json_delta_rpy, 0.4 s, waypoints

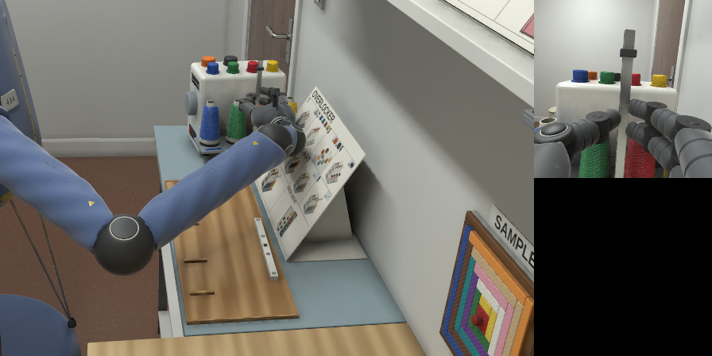R 761 117 214, -32 95 4, 95 32 0, 5, tips 0 -14 176, 15 14 178, -15 14 177. Base. Camera 786 -1751 905, 1 90 -45, 100 3 8

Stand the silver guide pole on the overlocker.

{"arm": {"position": {"x": 0.2, "y": -0.2, "z": -0.3}, "rotation": {"roll": -0.2, "pitch": 0.1, "yaw": 0.0}, "thumb": {"thumb_x": 0.0, "thumb_y": -1.2, "thumb_z": 0.1}, "index": {"index_x": 0.0, "index_y": 1.1, "index_z": 0.1}, "middle": {"middle_x": 0.0, "middle_y": 1.2, "middle_z": 0.1}}}
